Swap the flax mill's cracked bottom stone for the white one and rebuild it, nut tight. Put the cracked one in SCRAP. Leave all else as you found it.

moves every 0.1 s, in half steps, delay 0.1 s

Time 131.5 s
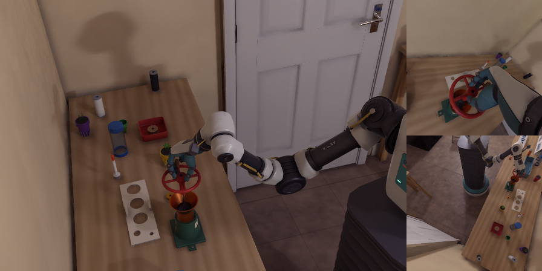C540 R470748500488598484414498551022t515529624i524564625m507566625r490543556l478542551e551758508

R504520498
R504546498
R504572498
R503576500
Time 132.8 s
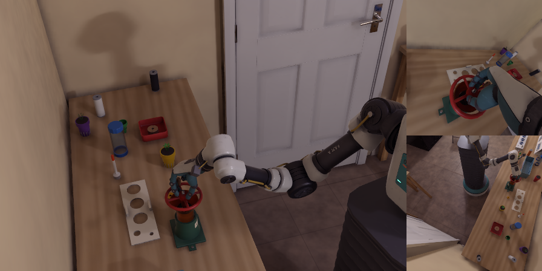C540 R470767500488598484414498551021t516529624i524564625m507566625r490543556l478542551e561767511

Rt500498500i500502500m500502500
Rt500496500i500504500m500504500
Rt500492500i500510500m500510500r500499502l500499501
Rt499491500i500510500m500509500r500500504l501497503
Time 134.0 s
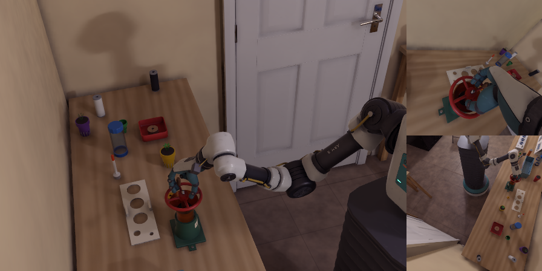C540 R470763500488598484414498551043t515518624i523575625m507575625r490540565l478539559e559766511

R498440513502492501500
R486438539504480501500
R475456566506470499500
R469484582506464499500
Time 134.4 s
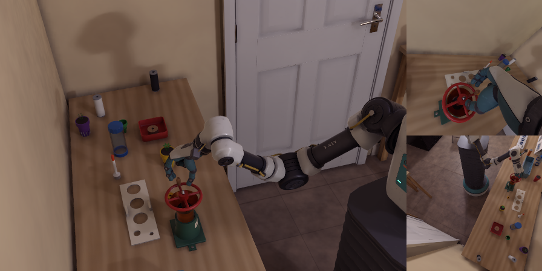C540 R467752507490598485409497541042t515518624i523575625m507575625r490540566l478539559e553759520

R470516580508462499500
R473532570507462500500
R476542559507460500500
R479546552507460500500
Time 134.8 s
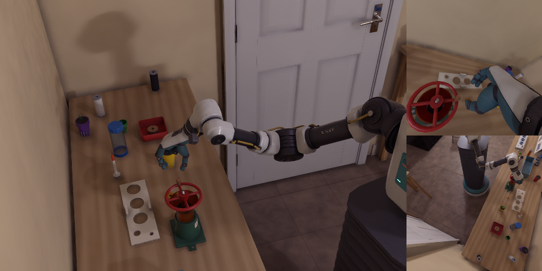C540 R461758523495599488401497514042t515518624i523575625m507575625r490540566l478539559e556752540

R482552547509462502500
R483558542509462502500
R487562538507462500500
R488570533508460499500
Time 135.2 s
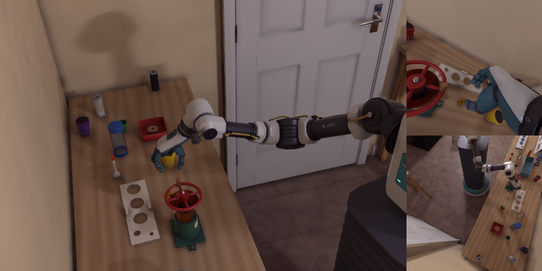C540 R458771532498600493401497486042t515518624i523575625m507575625r490540566l478539559e558749546

R490578527508460499500
R492588521509462502500
R495586514507466500500
R500576507507474500500
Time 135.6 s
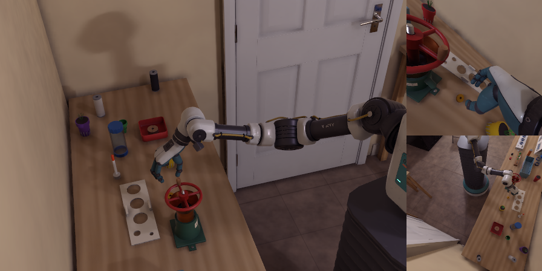C540 R455786537500600497407499463042t515518624i523575625m507575625r490540566l478539559e557749545

R502552501504484501500
hold
R503500500
hold
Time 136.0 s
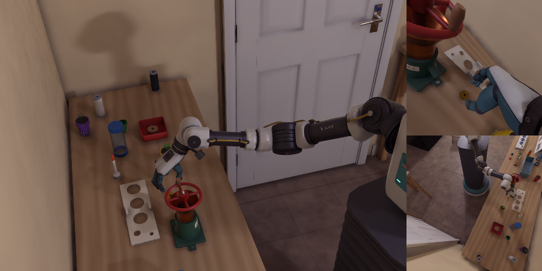C540 R455796538500600499411500454042t515518624i523575625m507575625r490540566l478539559e555750540

hold
R501514498t500501500i500501500
R498534499500498500500t500506499i500498500m500498499r500501499
R498548499t500501500i500501500m499500500r500501500
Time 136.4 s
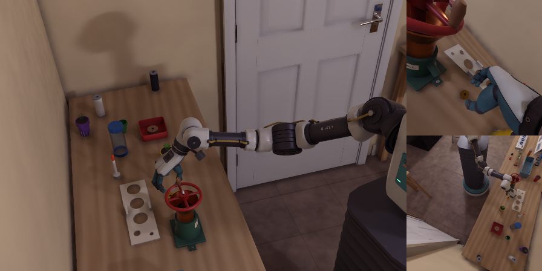C540 R455800538500600499411500453041t515519624i523575625m507575625r490540566l478539559e554750539

R497548500t500507499i500497500m500497500r500501499l501501499
R500546500502500501500t500498501i500499501m500500501r500500501l501500500
R501534498
R506518499
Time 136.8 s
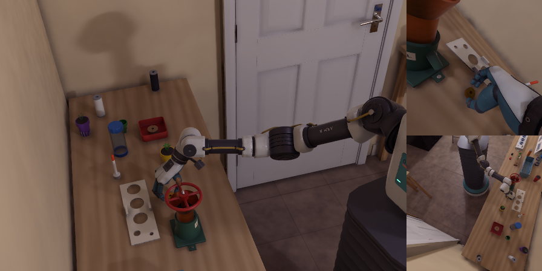C540 R454809538500600500412500453038t515521624i523574626m506574625r490540566l479539559e552750534

hold
hold
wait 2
R502496497t500506500i500493500m500495500
hold
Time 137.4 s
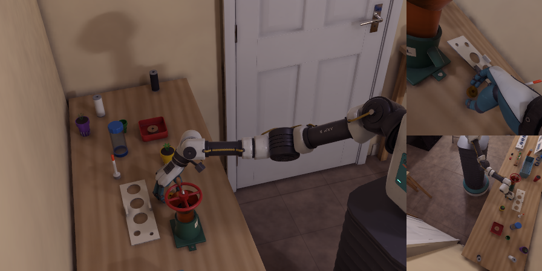C540 R454810538500600500412500453039t515520625i523574626m506574625r490540566l479539559e552751534

Ri500493500m500495500
Rt500506500i500493500m500495500
Rt500506500i500493500m500495500
Rt500501500i500497500m500495500
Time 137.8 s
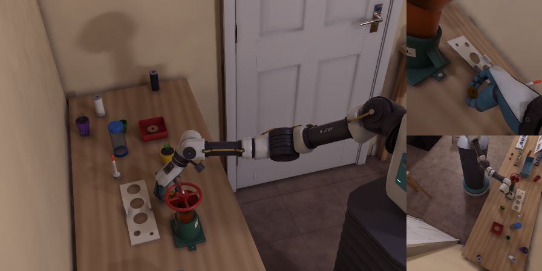C540 R454810538500600500412500453026t515525625i524565626m506567626r490540566l479539559e552750534

Ri500498499m500494500
Rt500505499i500494499m500499500
Rt501511498i499492498m500498499r500500499l500500499
Rt501517496i499490498m500496498r500500497l500500498
